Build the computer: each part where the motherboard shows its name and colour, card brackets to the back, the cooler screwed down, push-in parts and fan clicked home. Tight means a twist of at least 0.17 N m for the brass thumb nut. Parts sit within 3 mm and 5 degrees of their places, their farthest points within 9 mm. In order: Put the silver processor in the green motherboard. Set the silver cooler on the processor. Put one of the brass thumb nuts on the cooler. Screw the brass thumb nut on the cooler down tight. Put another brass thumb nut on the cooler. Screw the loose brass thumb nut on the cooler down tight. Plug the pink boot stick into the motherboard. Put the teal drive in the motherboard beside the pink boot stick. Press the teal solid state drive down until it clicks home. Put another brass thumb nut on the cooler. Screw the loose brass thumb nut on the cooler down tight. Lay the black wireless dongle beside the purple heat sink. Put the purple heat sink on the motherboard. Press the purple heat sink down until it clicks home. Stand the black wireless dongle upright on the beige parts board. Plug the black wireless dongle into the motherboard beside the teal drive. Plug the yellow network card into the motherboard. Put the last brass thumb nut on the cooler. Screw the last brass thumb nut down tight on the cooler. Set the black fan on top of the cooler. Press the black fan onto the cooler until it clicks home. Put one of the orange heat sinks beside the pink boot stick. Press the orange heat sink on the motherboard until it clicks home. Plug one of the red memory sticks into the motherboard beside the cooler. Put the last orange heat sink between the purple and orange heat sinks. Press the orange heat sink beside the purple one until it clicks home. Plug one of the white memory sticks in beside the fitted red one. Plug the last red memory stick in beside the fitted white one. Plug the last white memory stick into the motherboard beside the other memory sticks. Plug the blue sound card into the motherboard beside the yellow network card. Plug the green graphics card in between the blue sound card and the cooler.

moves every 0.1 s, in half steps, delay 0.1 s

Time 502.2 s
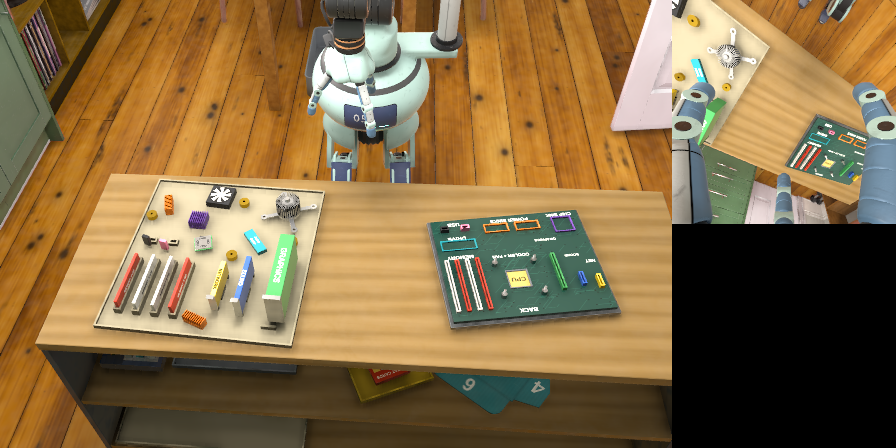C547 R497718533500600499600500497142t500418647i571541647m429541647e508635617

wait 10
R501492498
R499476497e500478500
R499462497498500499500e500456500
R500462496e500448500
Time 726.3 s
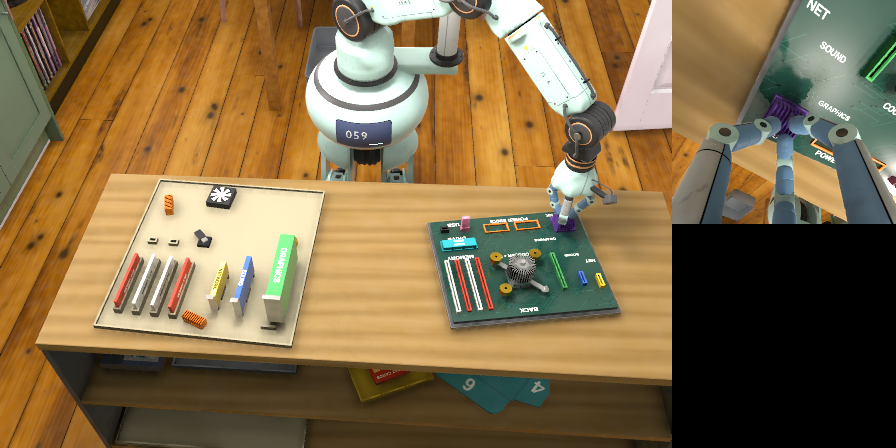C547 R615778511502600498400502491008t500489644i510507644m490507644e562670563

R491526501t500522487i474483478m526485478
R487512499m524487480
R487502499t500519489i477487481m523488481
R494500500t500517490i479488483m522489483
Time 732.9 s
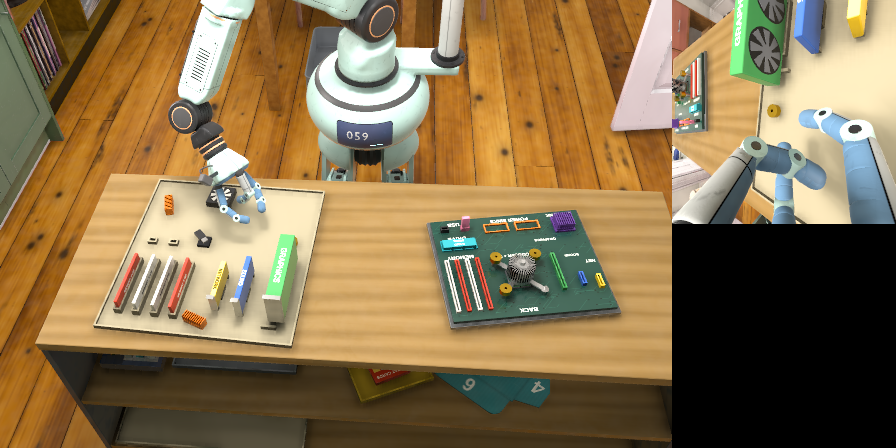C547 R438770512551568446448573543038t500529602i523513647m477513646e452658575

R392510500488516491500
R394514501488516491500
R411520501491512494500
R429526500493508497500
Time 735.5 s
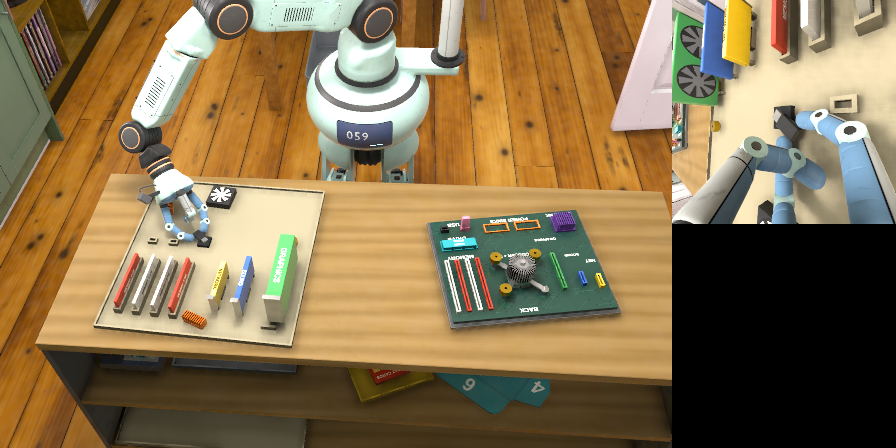C547 R407785512548562439458578546027t500529602i518511647m487507644e432685578

Ri494497497m511497495
Rm510499496
Rm508501497
Ri492497497m507502498
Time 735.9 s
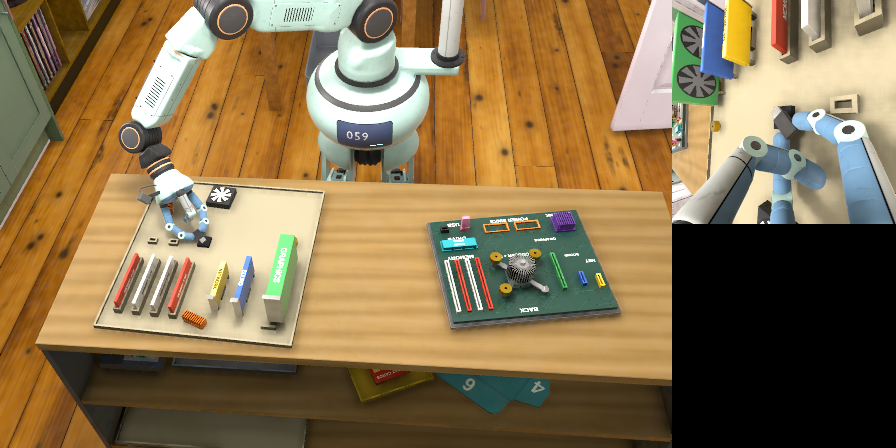C547 R407785512548562439458578546023t500529602i518508646m490502643e432685578

Rt500499499m506502498
Rt500499498
hold
R500498500
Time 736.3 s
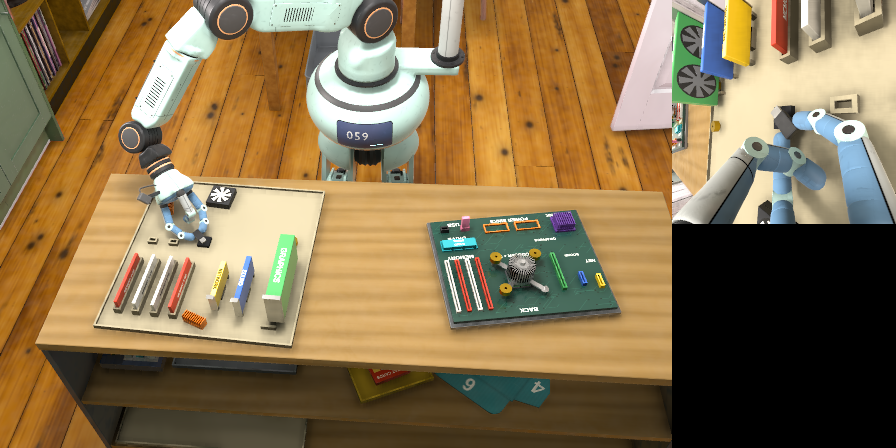C547 R407785512548562439458578546023t500528601i518508646m490503643e432685578

R500490500
R500482500502498501500
R494478500505490504500
R490478498509480510500
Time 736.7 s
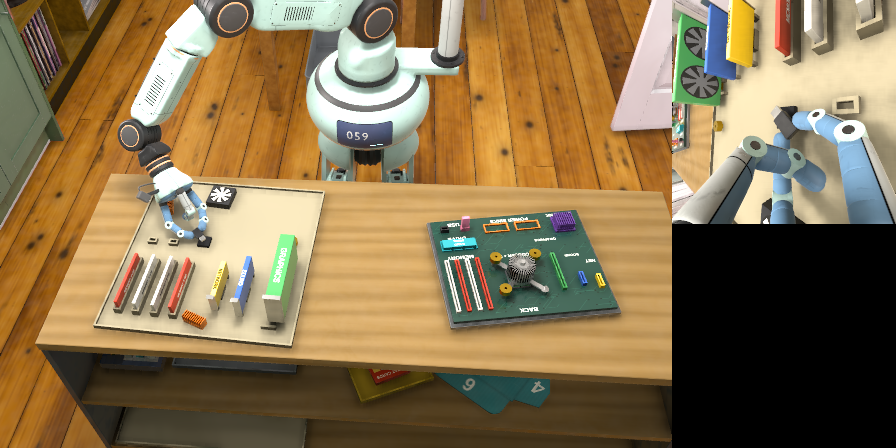C547 R407783512548563439458578547023t500528600i518508646m490503643e432683578

R489482496512472513500
R489488496514470514500
R491490496513468516500
R491492496512468518500
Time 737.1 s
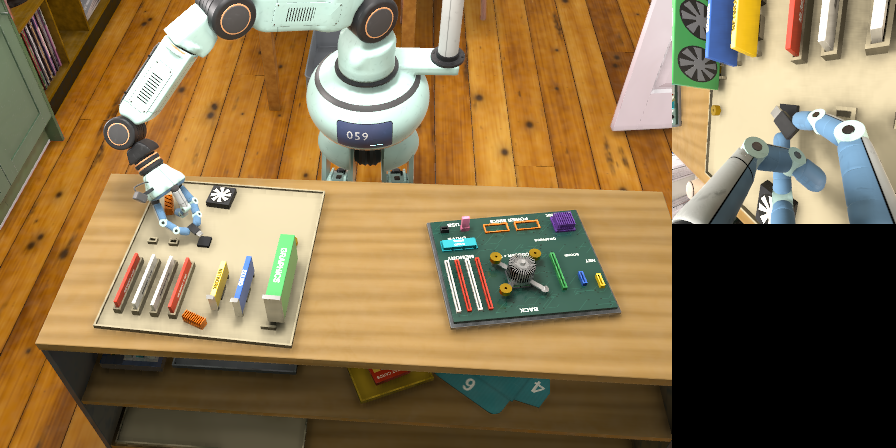C547 R405780512552572454443570544023t500528600i518508646m490503643e434684576

R491494496510470517500
R489494496510470517500
R488494497508470518500
R491494496508468518500
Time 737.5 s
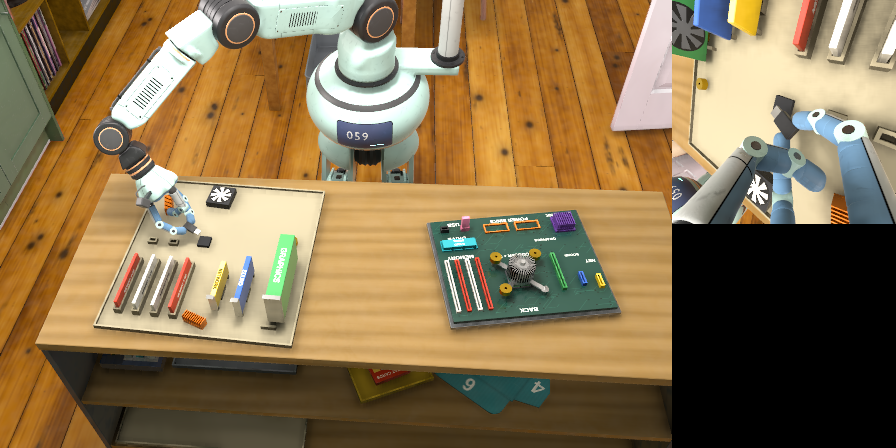C547 R403778512551582473425557534023t500528600i518508646m490503643e435687571

R491494496507468520500
R491496496505468519500
R491494496503470519500
R490496498503470520500
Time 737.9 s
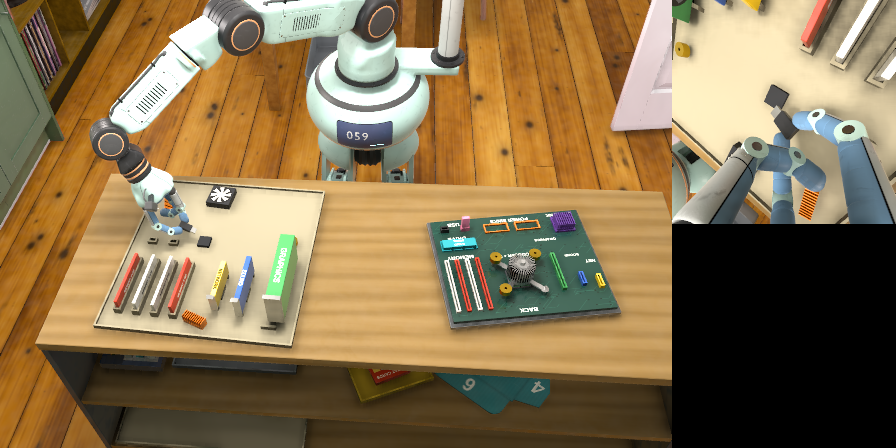C547 R400777512543590489412544517022t500528600i518508646m490503643e438688567

R490496498502468522500
R490498498503468520500
R490496498500470522500
R490496498498470521500
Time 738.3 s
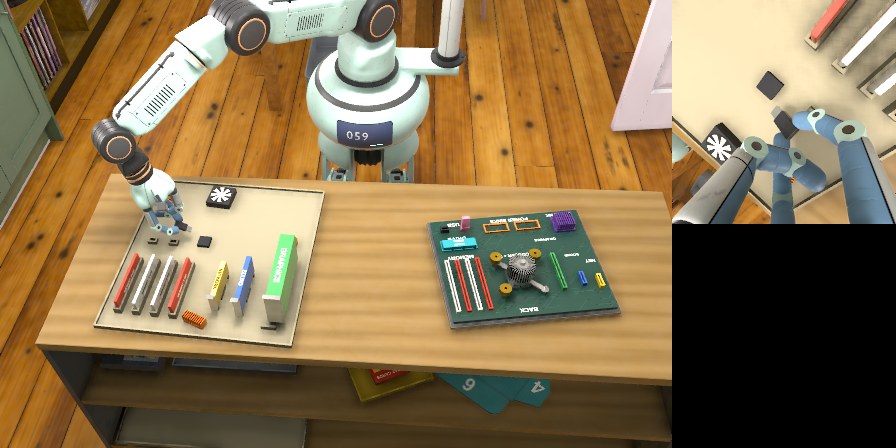C547 R398777512530595499405530496023t500528600i518508646m490503643e441686564

R492496499496468520500
R492498499496468520500
R491498501495470519500
R489498500495470519500
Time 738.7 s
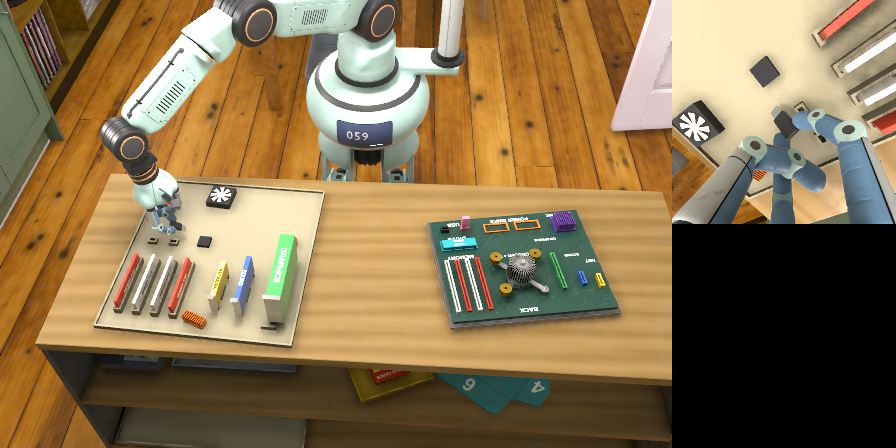C547 R395776512515599502405515473023t500528600i518508646m490503643e445680563

R489498500492470520500
R491498501490468520500
R491498501491468518500
R489498500491470518500
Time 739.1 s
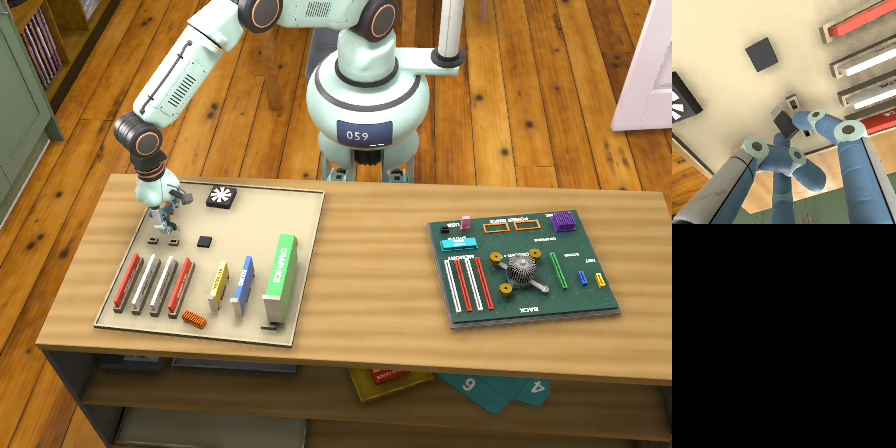C547 R392776512500600498413499451023t500528600i518508646m490503643e449672564

R489498500489470517500
R489498500487470516500
R489500500485470516500
R488500502483468515500
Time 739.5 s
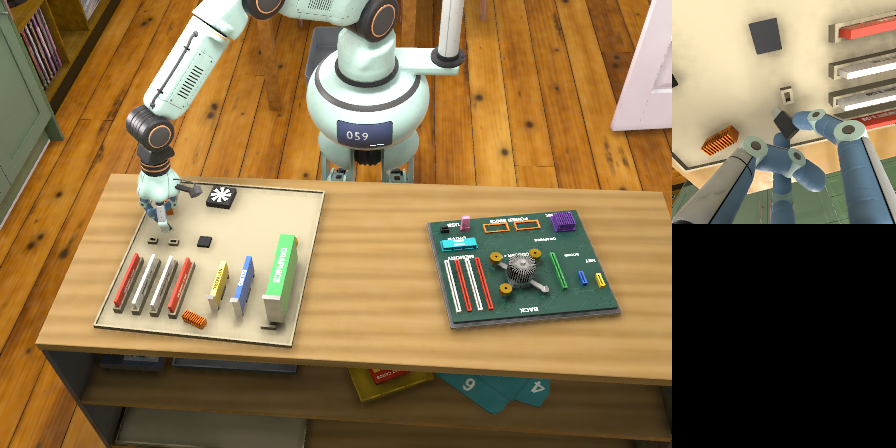C547 R390775511488599489428484433023t500528600i518508646m490503643e451666567

R488498502484468513500
R488498502484470513500
R488500502483470510500
R488500502481468510500
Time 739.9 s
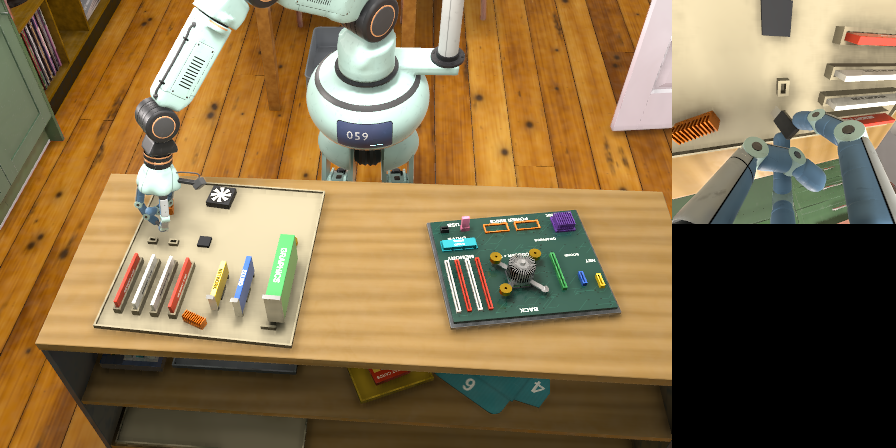C547 R387775511482595474448468421022t500528600i518508646m490503643e451662571

R488502502481468510500
R487502501481470510500
R487502501480470507500
R487500501480468507500
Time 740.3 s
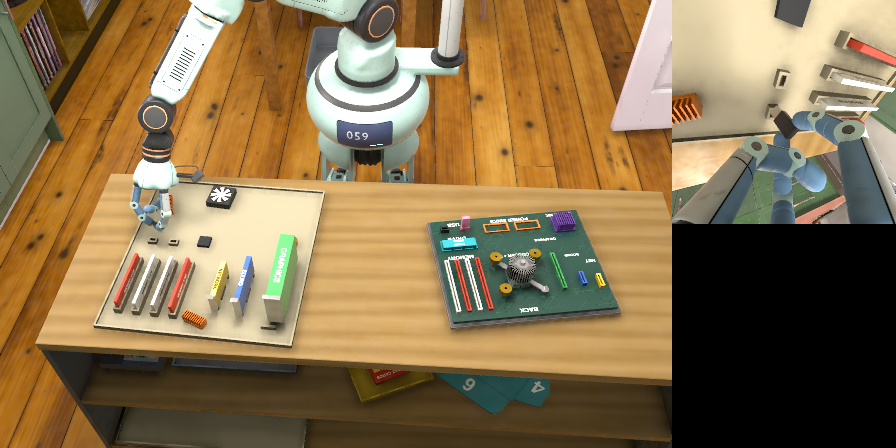C547 R385775511483589458469454417023t500528600i518508646m490503643e448662575

R485500500479466505500
R483502500479468505500
R483506500484478502500
R487508499491488501500
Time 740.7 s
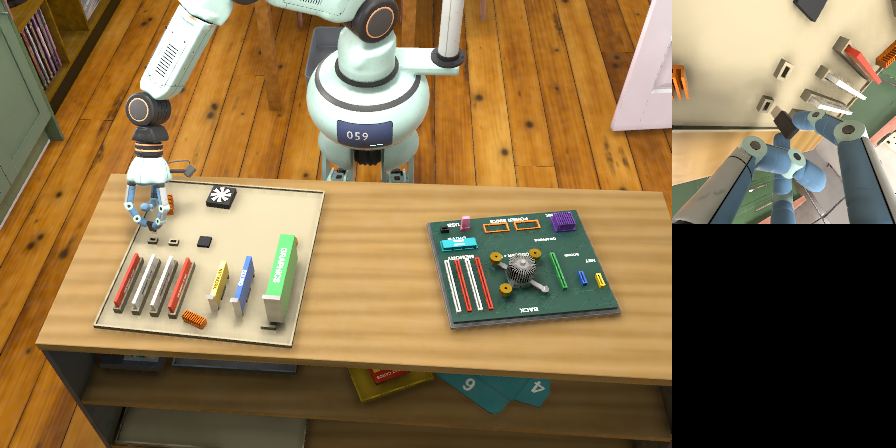C547 R381775511492581442491441420022t500528600i518508646m490503643e442666579

R494506500496494500500
R498504499
hold
R500500500
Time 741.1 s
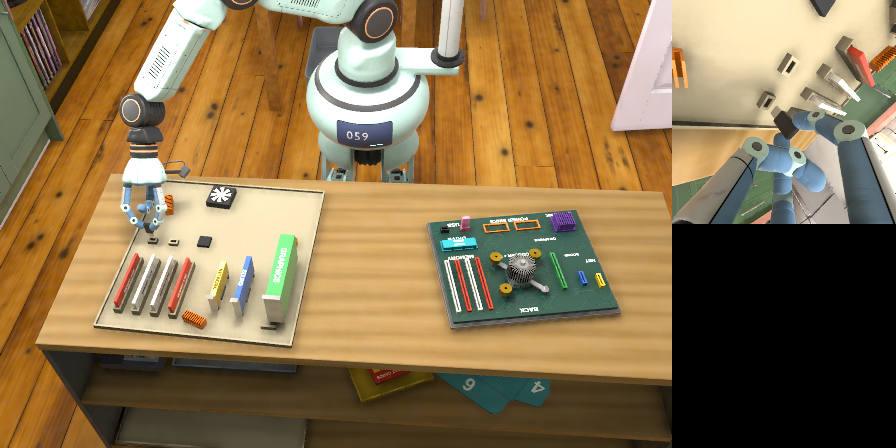C547 R380776511495578438496438422022t500528600i518508646m490503643e439669579

R500500500500498500500
R500506500499492502500
R497514501499484504500
R497516501499486502500
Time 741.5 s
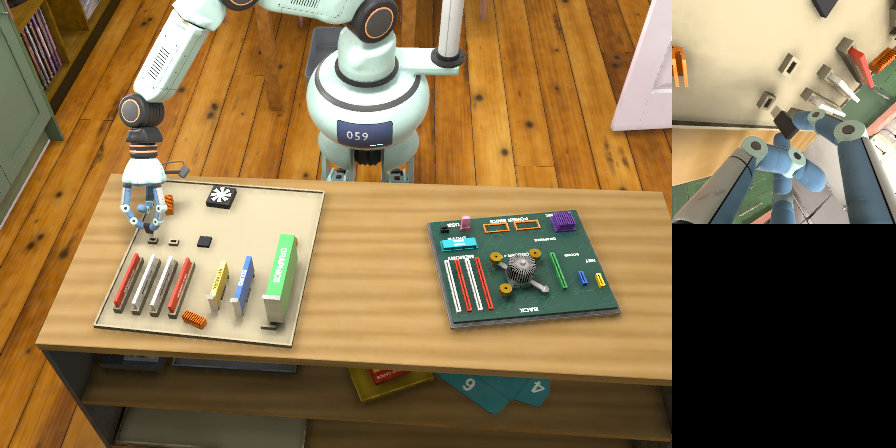C547 R380777511496578438498438422023t500528600i518508646m490503643e439669579

R498514499499494502500
R500510500
R500508500
hold
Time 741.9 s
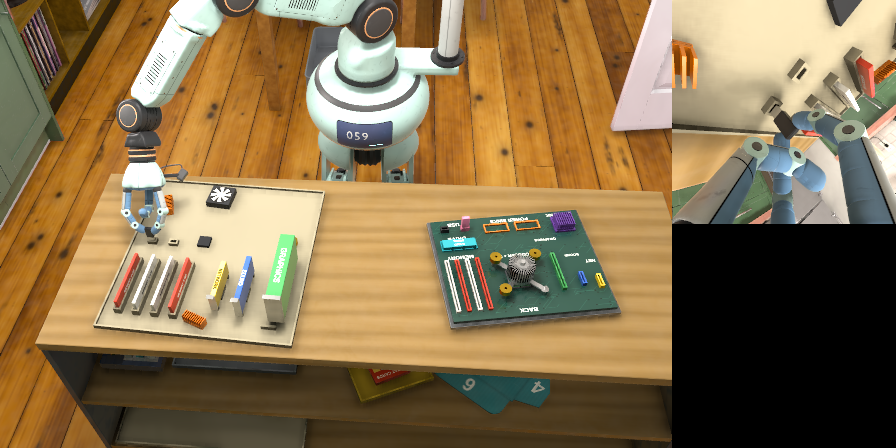C547 R379780511499578437504437422022t500528600i518508646m490503643e437672579

R500502500
hold
hold
R500502500
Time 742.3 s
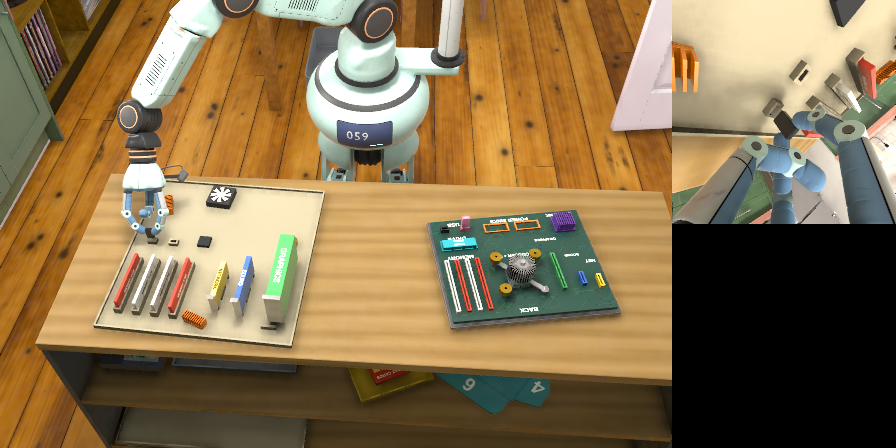C547 R379780511499578437504437422023t500528600i518508646m490503643e437673579

R500506500
R500508500
R500506500
R500504500
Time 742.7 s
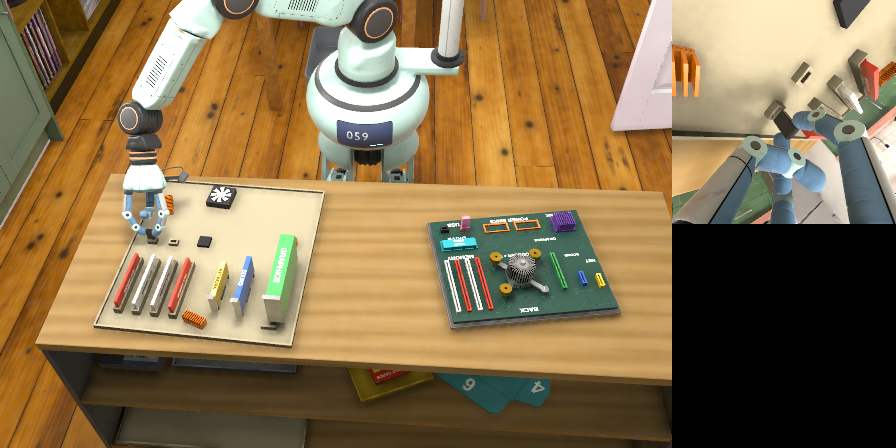C547 R379782511499578437504437422022t500528600i518508646m490503643e437673579

hold
hold
hold
Rt500500499i505503500m494503499
Ri507504500
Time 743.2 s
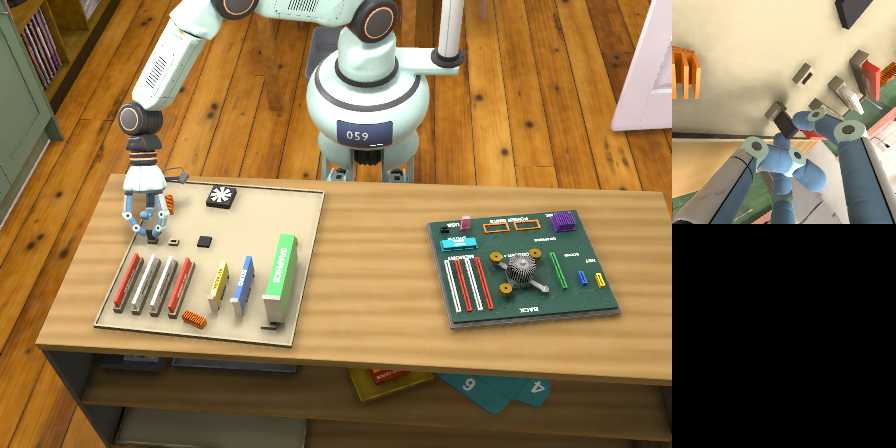C547 R379782511499578437504437422023t500528600i518508646m490503643e436674579

Rt500500501i506503499m494503499
Ri504503500m495504499
Rt500500502i499501501m491507503
Rt500501502m494506504
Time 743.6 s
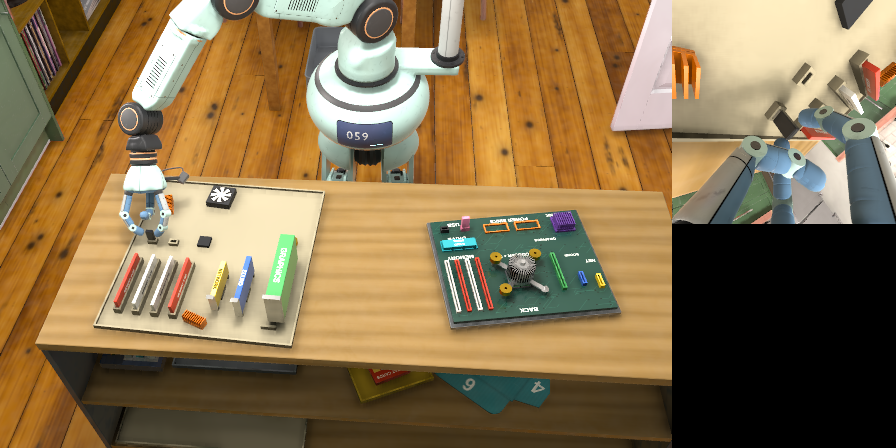C547 R379782511499578437504437422032t500528601i524512645m483507642e436674579

Ri497500501m497504503
Rm499502502
hold
Rm500500501
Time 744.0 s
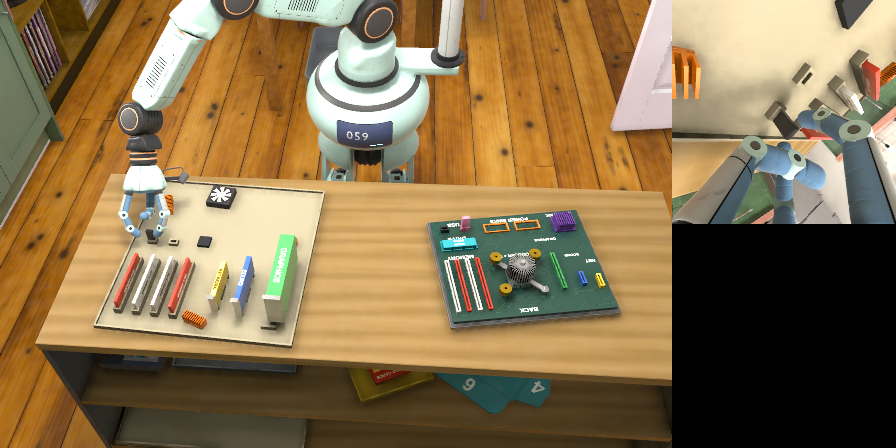C547 R379782511499578437504437422036t500529602i522512646m478512646e436674579

hold
hold
hold
hold
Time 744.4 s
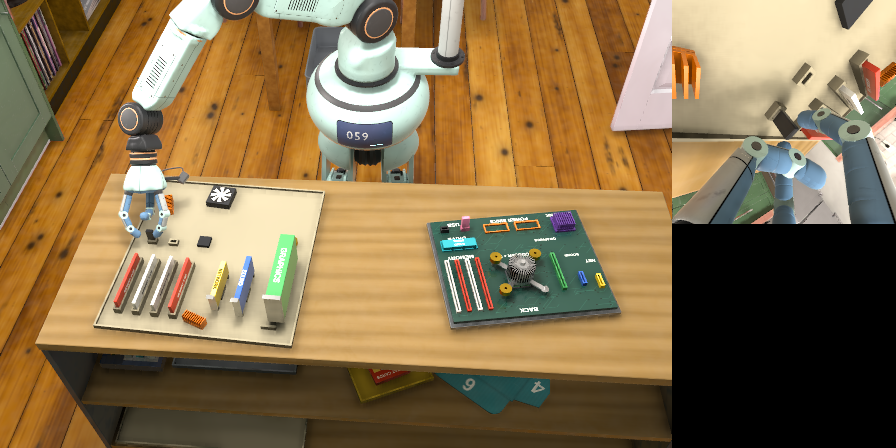C547 R379782511499578437504437422036t500529602i521512646m478512646e436674579

hold
hold
R500492500
R500480500
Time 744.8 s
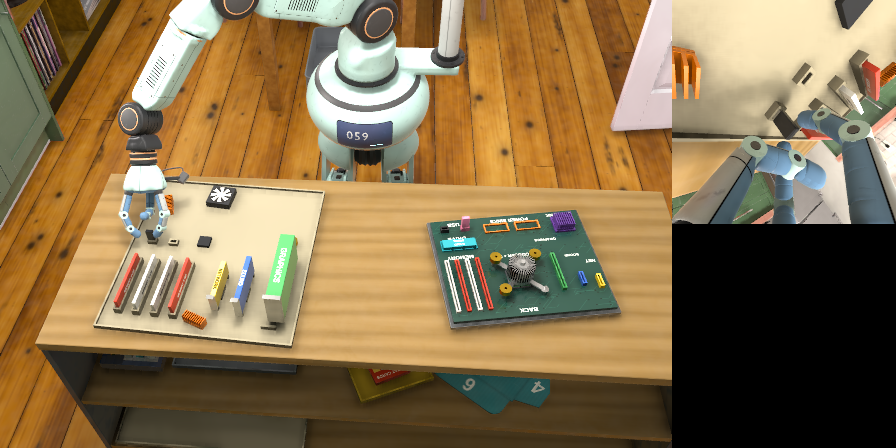C547 R379782511499578437504437422036t500529602i521512646m478512646e436674579

R500466500
R500458500
R500462500
R500476500
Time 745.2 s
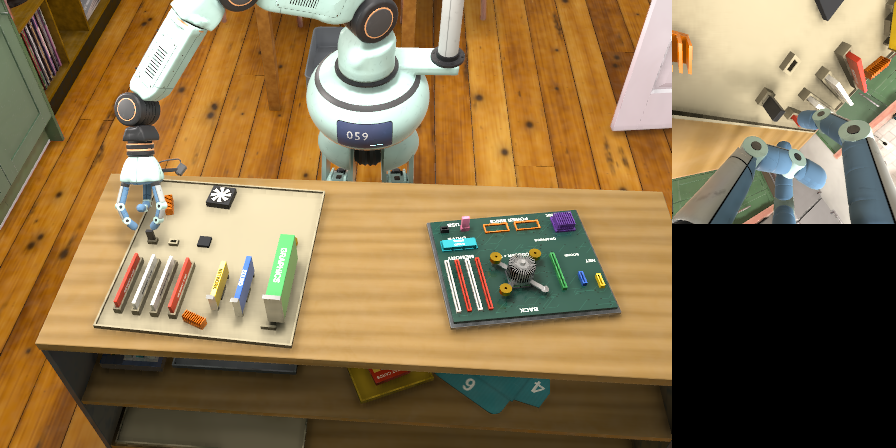C547 R379774511499578437504437422036t500529602i521512646m478512646e438670580

R500488500
hold
hold
hold
R498500499503494499500t500488519i497498500m503498500
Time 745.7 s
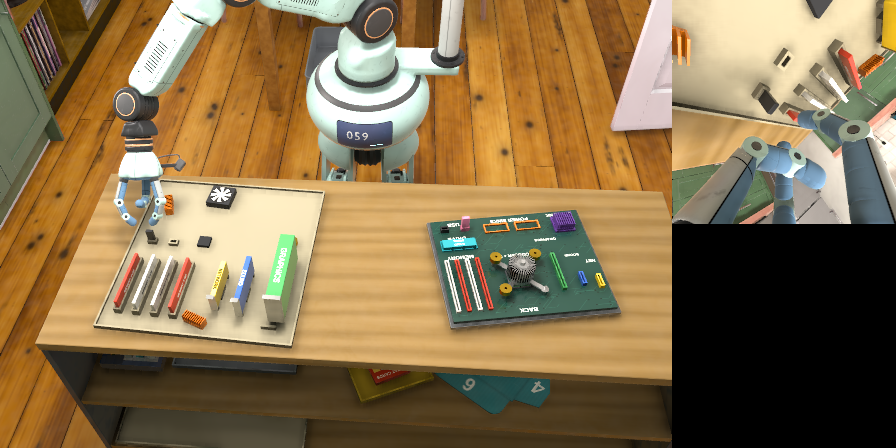C547 R380772511499578437504437422036t500529602i521512646m478512646e439668581

R498500499504490500500t500458540
R498500499506486500500t500457539
R499498497508482501500t500463525
R499498497513474501500t500481509
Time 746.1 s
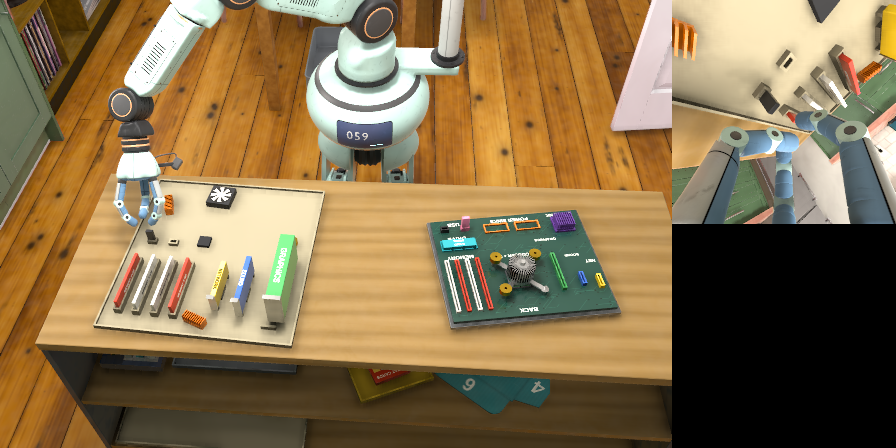C547 R379772511503580440509440421014t500498637i519511646m481511646e439669580

R499500497514470503500
R499500497514468503500
R500498496514468503500
R500500496515468506500
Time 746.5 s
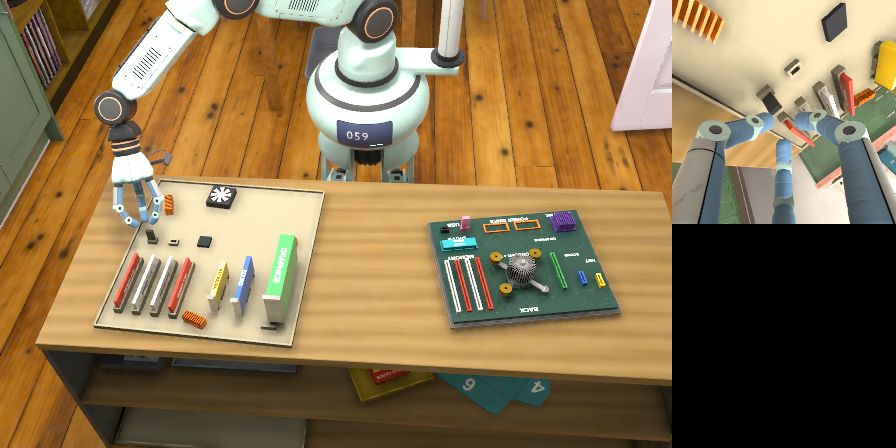C547 R379772510513585449527448419026t500479646i518510646m481510646e437674578

R499500497514470508500
R499500497512468507500
R499500497512468507500
R500500496512470509500
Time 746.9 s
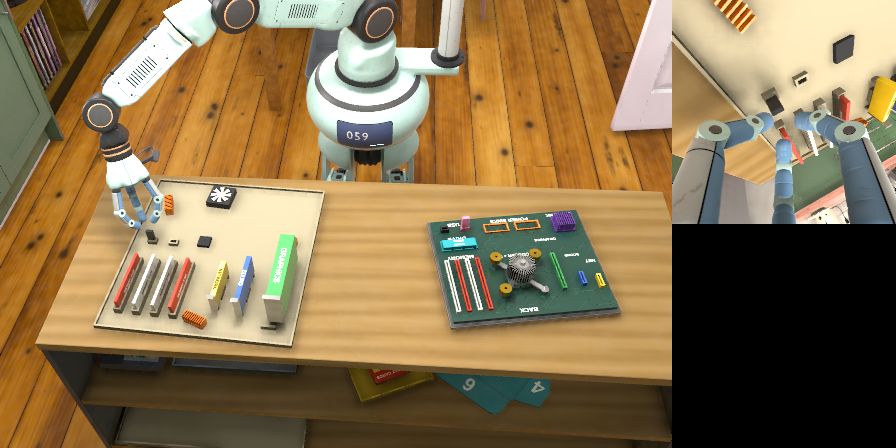C547 R379772510519591463549458423026t500479646i518510646m481510646e435681575

R500500496512470509500
R499500497511470511500
R499500497511468511500
R501498496509468510500
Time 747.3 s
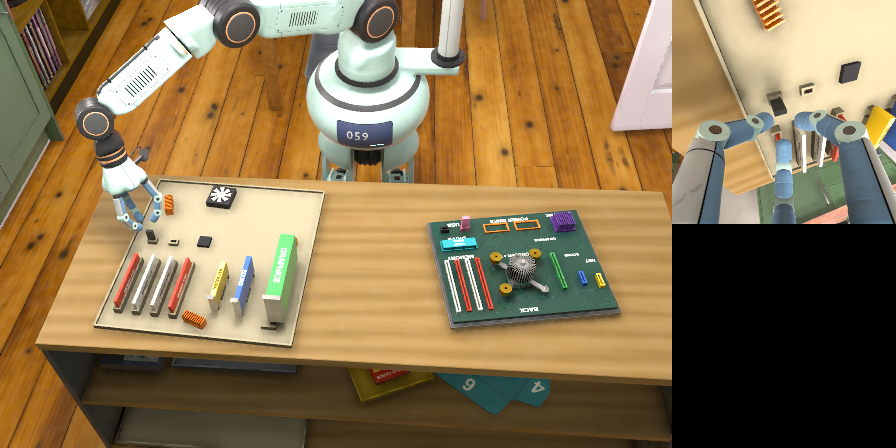C547 R379772510520595476568469434026t500479646i518510646m481510646e436686571

R501500496508470512500
R501500498508470512500
R501500498508470512500
R501500498507470514500
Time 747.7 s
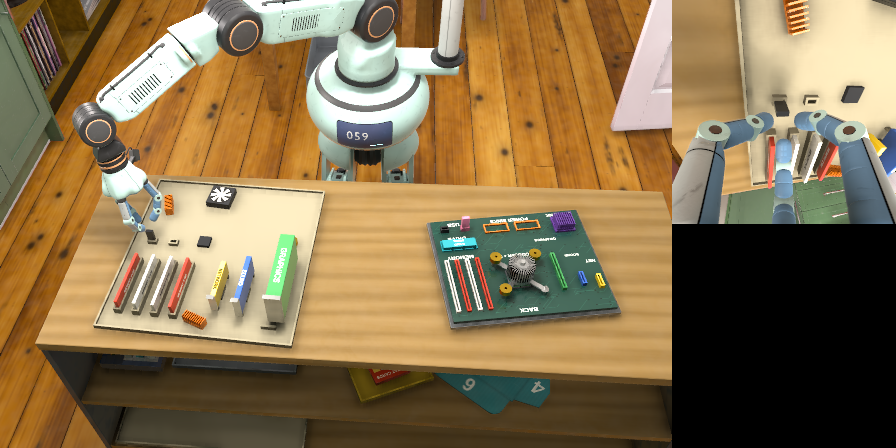C547 R379772510516598487584479450026t500479646i518510646m481510646e437689568

R501500496507468516500
R501500496505466515500
R501500498505468515500
R502500501504474512500
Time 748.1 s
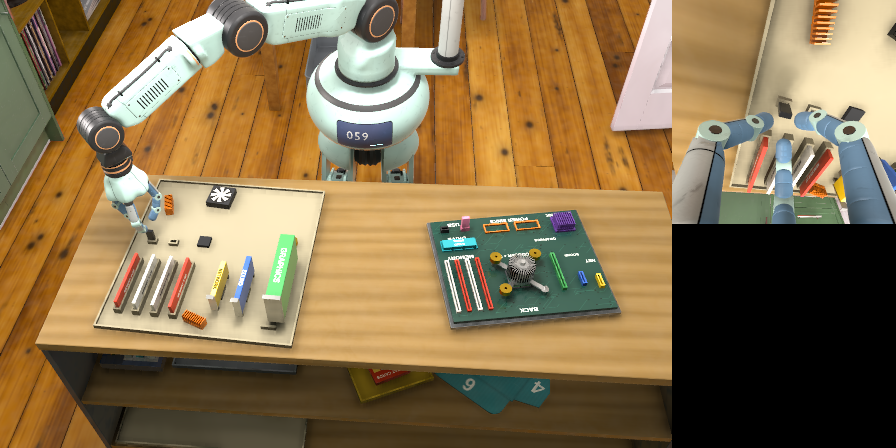C547 R379772509508600495595491471026t500479646i518510646m481510646e440687565

R503500499503480510500
R501500498501484509500
R500500500500488506500
hold
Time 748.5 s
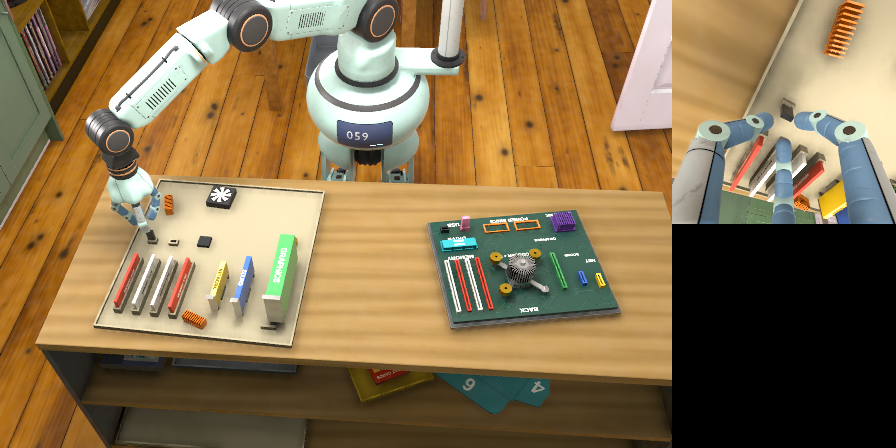C547 R379772509500600498599499487026t500479646i518510646m481510646e442683564

R500500500
hold
hold
R500510500
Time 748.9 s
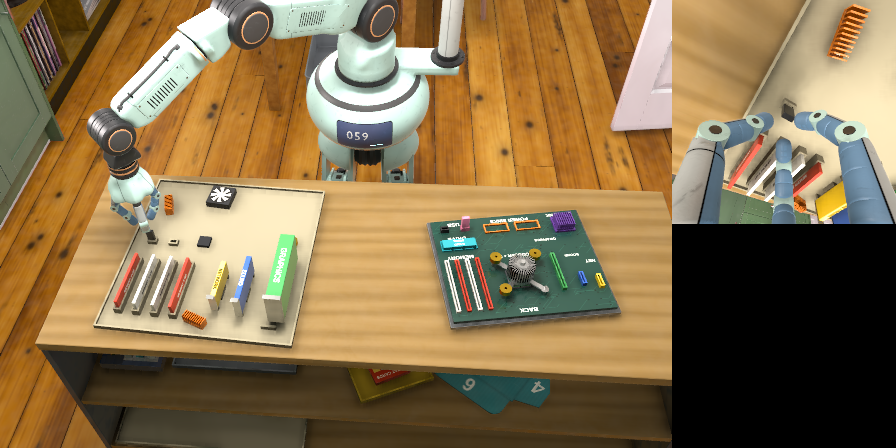C547 R379772509499600498599501490026t500479646i518510646m481510646e443683564

R502520501502504501500
R502530501503506499500
R501536498
R501534498500502500500
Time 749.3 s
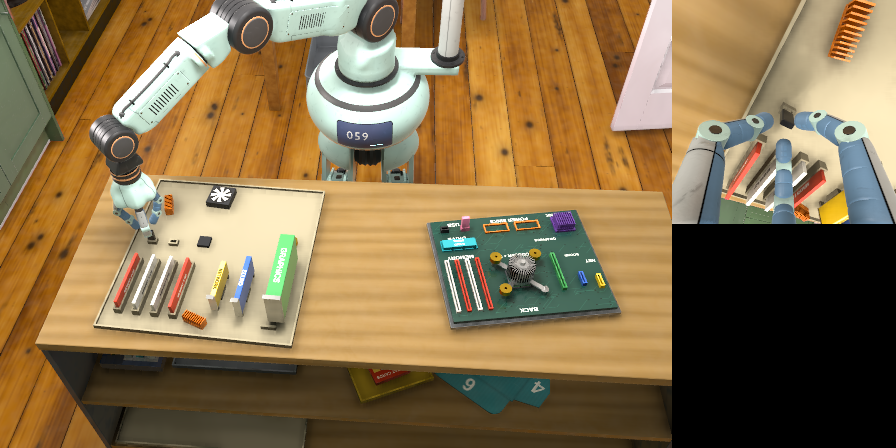C547 R379777509499600499599500487026t500479646i518510646m481510646e442685564

R500524500500502500500
R502512501
hold
R500500500
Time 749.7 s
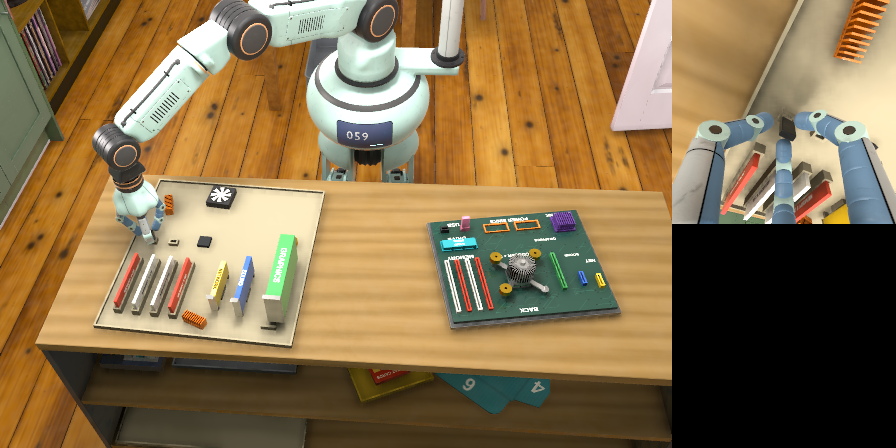C547 R380781509500600499599500486026t500479646i518510646m481510646e442688563

hold
Rt500504500i496498500m504498500
hold
Rt500504500i496498500
Rt500504500i496498500m504498500
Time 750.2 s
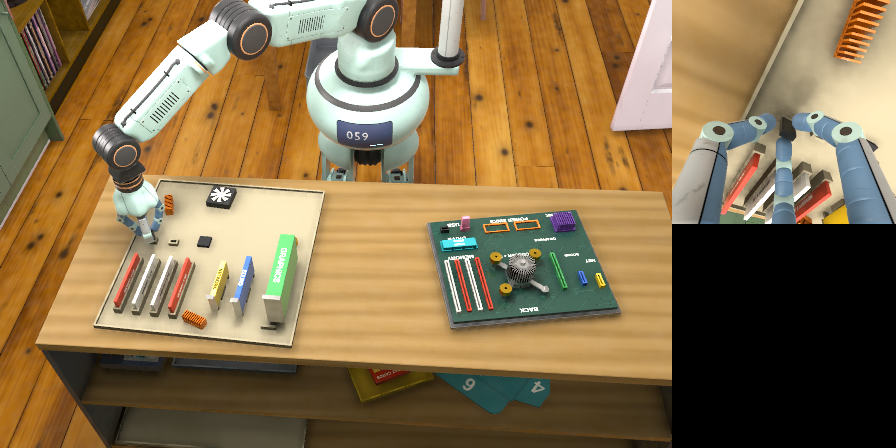C547 R379781509500600499599500486020t500482646i516509646m484509646e442688563

Rt500504500i496498500m504498500
Rt500504500i496498500
Rt500504500i496497500m504498500
Rt500504500i496497500m504498500
